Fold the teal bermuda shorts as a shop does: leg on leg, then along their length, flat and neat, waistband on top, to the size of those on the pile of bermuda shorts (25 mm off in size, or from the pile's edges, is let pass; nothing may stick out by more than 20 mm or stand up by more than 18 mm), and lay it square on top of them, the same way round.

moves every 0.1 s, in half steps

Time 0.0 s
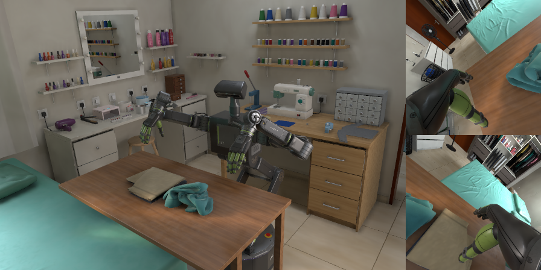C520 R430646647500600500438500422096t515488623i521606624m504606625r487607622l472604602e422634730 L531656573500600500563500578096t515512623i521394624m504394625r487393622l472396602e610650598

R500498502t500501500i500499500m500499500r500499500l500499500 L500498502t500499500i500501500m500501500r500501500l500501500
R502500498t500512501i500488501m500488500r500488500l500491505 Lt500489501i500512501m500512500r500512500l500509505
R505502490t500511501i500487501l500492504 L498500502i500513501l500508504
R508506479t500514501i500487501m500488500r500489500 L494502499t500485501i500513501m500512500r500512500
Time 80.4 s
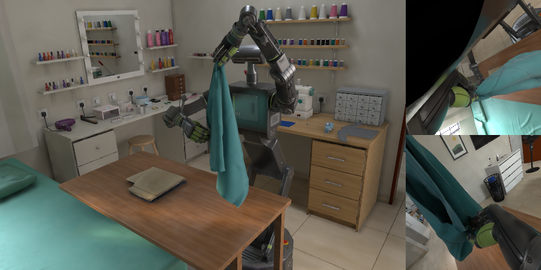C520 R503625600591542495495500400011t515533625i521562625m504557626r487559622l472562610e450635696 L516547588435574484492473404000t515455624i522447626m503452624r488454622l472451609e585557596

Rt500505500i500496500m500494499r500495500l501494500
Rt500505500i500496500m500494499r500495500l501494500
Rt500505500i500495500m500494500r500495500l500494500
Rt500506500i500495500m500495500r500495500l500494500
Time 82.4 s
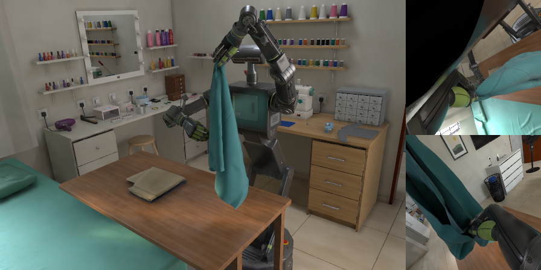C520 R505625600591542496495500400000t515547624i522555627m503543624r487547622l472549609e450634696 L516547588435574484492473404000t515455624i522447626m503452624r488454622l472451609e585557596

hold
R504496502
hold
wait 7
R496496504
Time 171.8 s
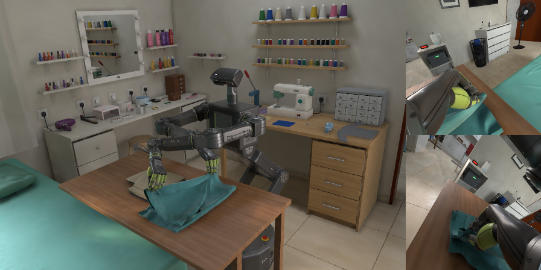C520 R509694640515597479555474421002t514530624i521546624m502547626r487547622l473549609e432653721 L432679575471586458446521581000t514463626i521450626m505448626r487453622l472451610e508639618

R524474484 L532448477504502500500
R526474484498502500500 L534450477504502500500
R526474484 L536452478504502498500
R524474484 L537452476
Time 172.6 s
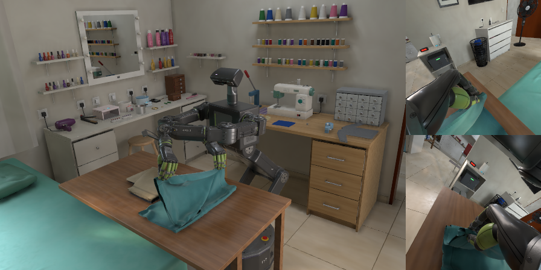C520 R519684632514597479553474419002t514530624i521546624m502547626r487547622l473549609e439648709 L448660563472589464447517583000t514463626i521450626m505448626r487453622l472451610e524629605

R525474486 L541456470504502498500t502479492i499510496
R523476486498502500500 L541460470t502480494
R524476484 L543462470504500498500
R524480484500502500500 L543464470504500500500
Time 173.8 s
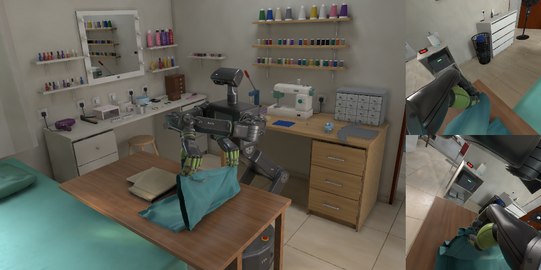C520 R535676620513597478550474417002t514530624i521546624m502547626r487547622l473549609e452637695 L476647541472593474449509586000t514464626i521450625m505448626r487453622l472451610e548623594

R524492484 L546492466504500498500t502480493
R523494486 L545492468504500498500
R523496486500502500500 L543494470504502500500
R519496488 L537494476e525498492
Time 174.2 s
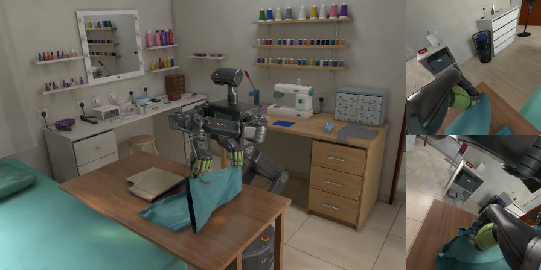C520 R540675616513597478549475417002t514530624i521546624m502547626r487547622l473549609e457637691 L485646534472593477450506586000t514464626i521450625m505448626r487453622l472451610e555624592

R515496491 L528496481502500500500e520494498
R509498495 L519496488e508498497
R506498499 L513496493502500500500
L506496497
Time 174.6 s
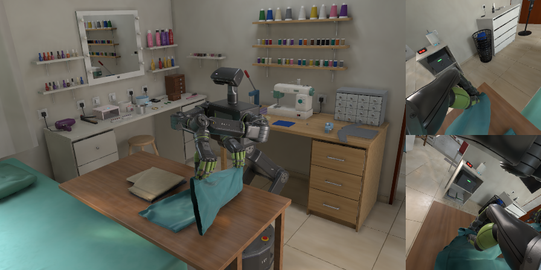C520 R541675615513597478549474417002t514530624i521546624m502547626r487547622l473549609e459636689 L489646531473594479450505586000t514464626i521450625m505448626r487453622l472451610e558623592

hold
L502496504
hold
hold
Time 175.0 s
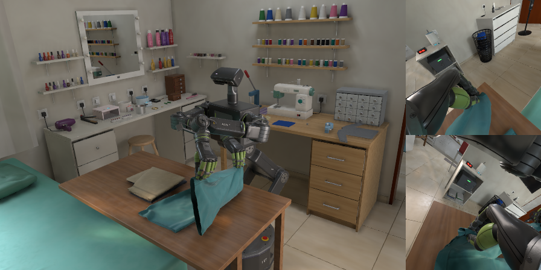C520 R542675615513597478549474417002t514530624i521546624m502547626r487547622l473549609e460636689 L489646531473594479450505586000t514464626i521450625m505448626r487453622l472451610e559623592

hold
hold
L498496504
R499496506 L497494506
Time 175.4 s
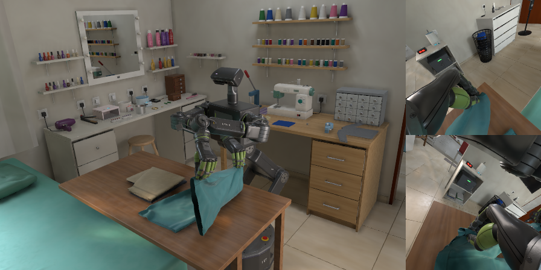C520 R542675615513597478549474417002t514530624i521546624m502547626r487547622l473549609e460636689 L489646531473594479450505586000t514464626i521450625m505448626r487453622l472451610e559623592

hold
hold
hold
hold
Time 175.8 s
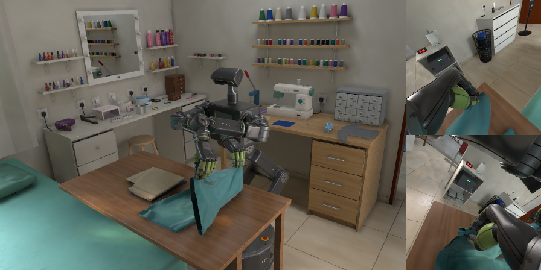C520 R541675615513597478549474417002t514530624i521546624m502547626r487547622l473549609e459636689 L489646531473594479450505586000t514464626i521450625m505448626r487453622l472451610e558623592

hold
hold
hold
hold
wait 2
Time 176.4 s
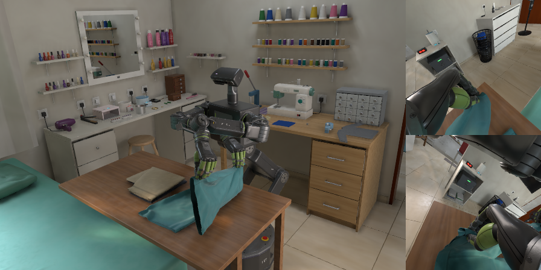C520 R541675615513597478549474417002t514530624i521546624m502547626r487547622l473549609e459636689 L489646531473594479450505586000t514464626i521450625m505448626r487453622l472451610e558623592

R498498504 L495496506
R497498506 L491494509498500500500
R493498509 L484490515
R491496511e491490507 L480488520498500500500
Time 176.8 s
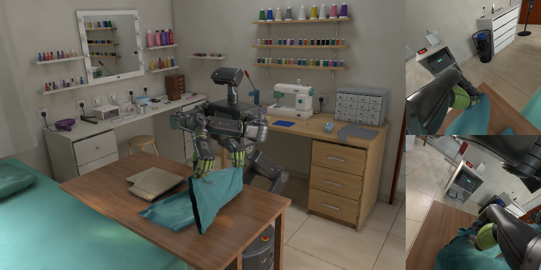C520 R540675616513597478549474417002t514530624i521546624m502548626r487547622l473549609e459636690 L486645533473594478450505586000t514464626i521450625m505448626r487453622l472451610e557623592

R488496515e491478509 L475488526498500500500
R486496517e489478511 L471490529496500500500
R482496518500498500500 L467492531
R480498518 L465494531498500500500
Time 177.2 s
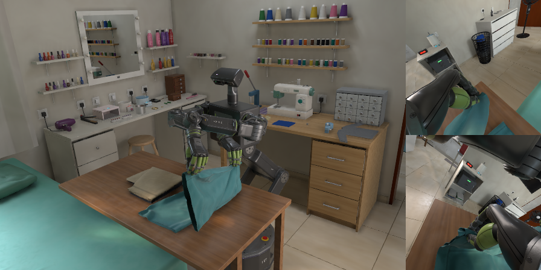C520 R537675619513597478550474417002t514530624i521546624m502547626r487547622l473549609e455632693 L480643539473593476450507586000t514464626i521450625m505448626r487453622l472451610e552622593

R480500520500498500500 L467500529498500500500
R480502520 L469502529496500500500e479492508
R480510520500498500500 L471506527496500502500e481496506
R480518522 L471512527496500502500t502478492
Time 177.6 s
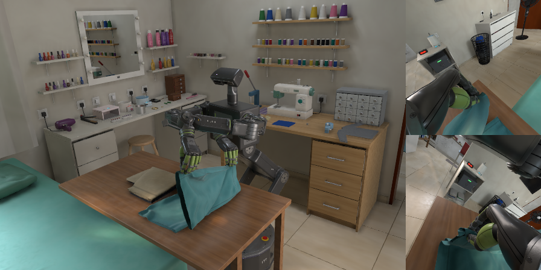C520 R532676622514597478551474418002t514530624i521546624m502547626r487547622l473549609e451633696 L473645544472593474450509586000t514464626i521450625m505448626r487453622l472451610e547621595

R476524524500498500500 L471524527t502480494
R476530524 L471526525496500500500
R474532521500498500500 L474530523496500500500
R476534522 L473532525496500500500t502480493
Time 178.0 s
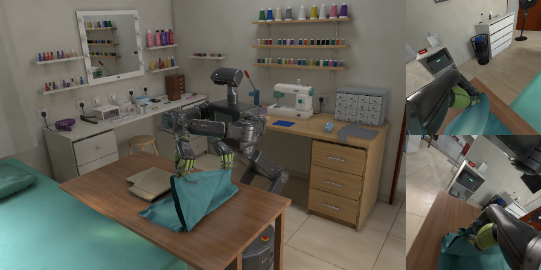C520 R527683626514597478552474418002t514530624i521546624m502547626r487547622l473549609e446637701 L467652549473592472450511586000t514463626i521450625m505448626r487453622l472451610e543624596

R478534522500498500500 L473534525496500502500
R478532522500498500500 L473534525
R478530522 L473532525496500502500
R478528522500498500500 L473530525
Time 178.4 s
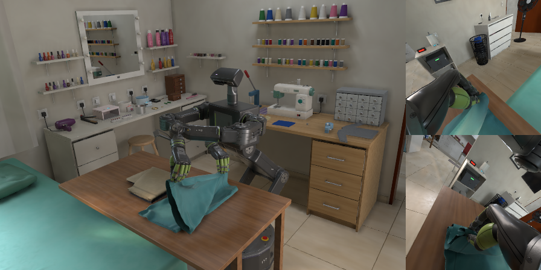C520 R522690631514597478553474419002t514530624i521546624m502547626r487547622l473549609e441642706 L461659553472591469450513585000t514464626i521450625m505448626r487453622l472451610e539628597

R480526520 L473530525496498500500
R480524520 L474532523496498500500
R480524520 L474534523e475514512
R480524518 L476534524496498502500e477512512
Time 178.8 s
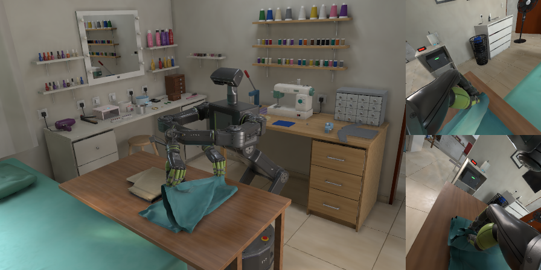C520 R517696634515597478553474419002t514530624i521546624m502547626r487547622l473549609e438646711 L455667558472590467449515585000t514464626i521450625m505448626r487453622l472451610e533631599

R484522517500498500500 L473532525
R484522517 L473536525496498500500
R484520517 L473534525
R486518515500498500500 L473534525496500502500
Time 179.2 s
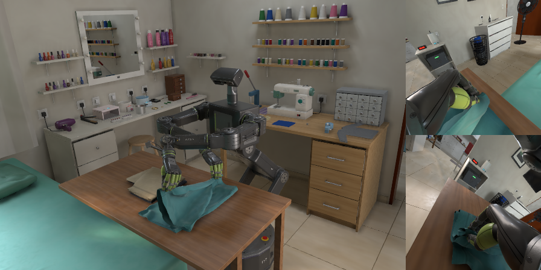C520 R514701637515597479554474420002t514530624i521546624m502547626r487547622l473549609e435649715 L449675563472589465448517584000t514464626i521450625m505448626r487453622l472451610e527635602

R489516513 L473534525
R489514511 L473536525498500502500
R491512511 L473536525498498502500
R493510509500498502500 L474532523496498502500
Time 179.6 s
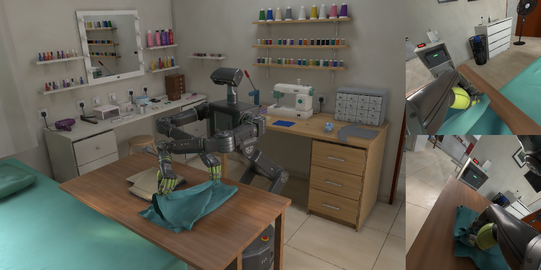C520 R511704639515597479555474420002t514530624i521546624m502547626r487547622l473549609e434650717 L443683567471588463447518583000t514464626i521450625m505448626r487453622l472451610e521640606

R493508507 L478528522
R495504506 L482522516498500502500
R497502506 L489514513
R500502504 L493508509
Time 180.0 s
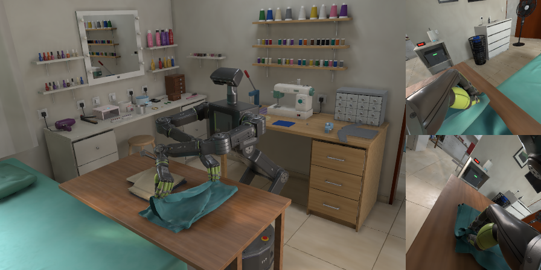C520 R510706640515597479555474421002t514530624i521546624m502547626r487547622l473549609e433650718 L439688570470587461447519583000t514464626i521450625m505448626r487453622l472451610e517643609

hold
R502498502
hold
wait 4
L500500504
